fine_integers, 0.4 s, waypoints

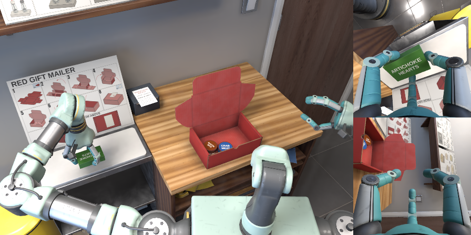R 478 -256 277, 43 90 0, 48 -23 85, 56, tips 0 -36 146, 31 18 146, -32 19 146. L 395 494 107, 0 1 -100, -47 88 1, 59, tips 0 37 146, 33 -19 146, -33 -19 146. Base. Camera -313 160 981, 72 2 -69, 1 -100 -1
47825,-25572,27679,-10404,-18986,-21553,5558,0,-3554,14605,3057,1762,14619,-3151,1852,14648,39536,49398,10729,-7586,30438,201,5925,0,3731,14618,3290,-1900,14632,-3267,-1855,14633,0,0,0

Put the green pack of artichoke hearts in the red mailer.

47817,-25617,27679,-10397,-18982,-21562,5526,0,-3539,14603,3084,1784,14626,-3182,1830,14637,41242,31874,12112,-5415,30906,50,4441,0,2529,14316,1601,-1077,14130,-1605,-946,14098,-3,-13,-3
